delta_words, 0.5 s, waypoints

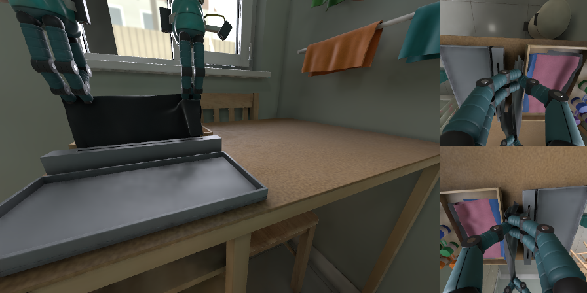R -61 -5 325, -2 100 3, 35 3 -94, 0, tips 0 -13 144, 12 -1 145, -12 -1 144. L -237 -2 257, -1 100 2, -35 -3 94, 0, tips 0 16 144, 12 4 145, -12 4 144. Base. Head -19 19. Camera 123, 0 32 95, 100 0 0

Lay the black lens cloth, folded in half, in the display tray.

R left 36 down 55 away 95 tipaway 6 tipleft 2t500514493i500490495m500489494 L left 36 down 55 away 95 tipaway 6 tipleft 2t500486494i500509495m500510495 E501500
